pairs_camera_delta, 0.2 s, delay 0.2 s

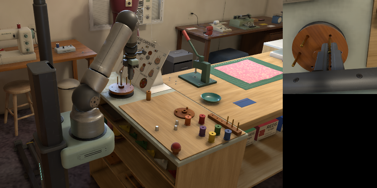R -66 -102 1748, -3 90 44, 52 38 -76, 5. Base. Camera 786, 3 -90 -44

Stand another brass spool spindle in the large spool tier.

position x=+0 y=+5 z=+2 rotation rx=+0.1 ry=+0.0 rz=+0.0 grip=-5 | base forward=+0 left=+0 turn_left=+0.0
